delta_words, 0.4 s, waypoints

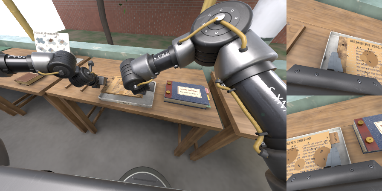R 19 392 454, 16 68 71, 98 -2 -21, 0. L -253 394 507, 12 68 72, 98 2 -18, 0. Base. Head 6 46. Camera 501, 0 72 70, 100 0 0

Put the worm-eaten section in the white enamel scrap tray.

R left 7 up 3 near 2 ccw 1 tipleft 1 L right 6 up 3 near 3 cw 1 tipright 1
